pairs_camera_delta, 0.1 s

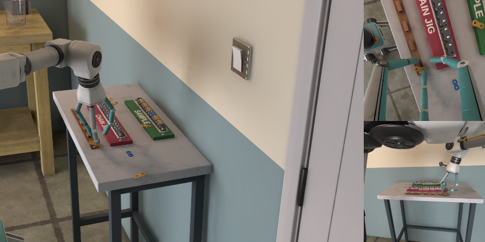R -260 43 1679, 1 76 65, 90 27 -34, 31, tips 0 -22 199, 19 11 199, -19 11 199. Base. Camera 756, 3 -91 -40

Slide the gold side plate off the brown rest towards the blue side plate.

position x=-1 y=+7 z=+3 rotation rx=-0.3 ry=-0.1 rz=+0.2 index index_x=+0 index_y=+0 index_z=+0 middle middle_x=-1 middle_y=+0 middle_z=+0 | base forward=+0 left=+0 turn_left=+0.0
